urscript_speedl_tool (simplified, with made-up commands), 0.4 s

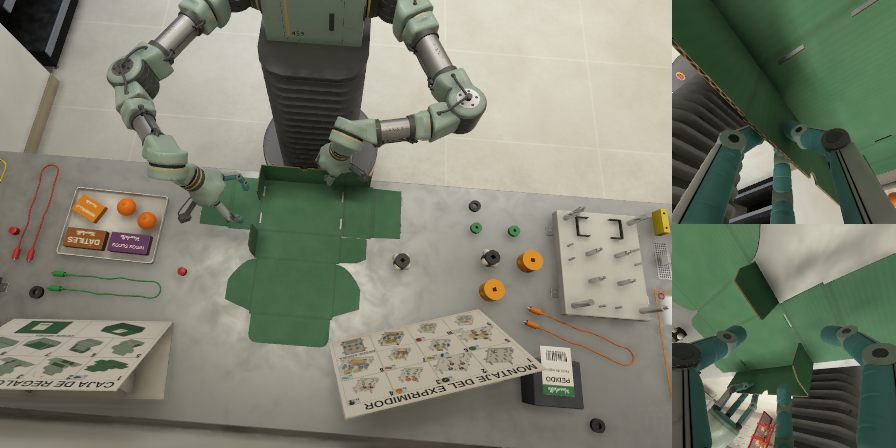R -245 1022 377, 40 92 -4, -39 21 90, 86, tips 0 -51 146, 44 25 147, -44 25 147. L 0 1089 495, -21 98 2, -10 0 -100, 0, tips 0 8 146, 5 -6 144, -5 -6 146. Base. Camera 1149, 2 95 30, 100 -2 0

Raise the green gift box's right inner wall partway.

right: speedl(in_tool([0.127, 0.173, -0.022, 0.08, -0.12, 0.00]), a=5)
right: rq_move(101)
right: set_thumb([0.000, 0.000, 0.000])
right: set_index([0.000, 0.000, 0.000])
right: set_middle([0.000, 0.000, 0.000])
left: speedl(in_tool([-0.016, 0.009, -0.077, 0.00, 0.00, 0.00]), a=5)
left: rq_move(223)
left: set_thumb([0.000, 0.000, 0.000])
left: set_index([0.000, 0.000, 0.000])
left: set_middle([0.000, 0.000, 0.000])
set_base([0.000, 0.000, 0.000])
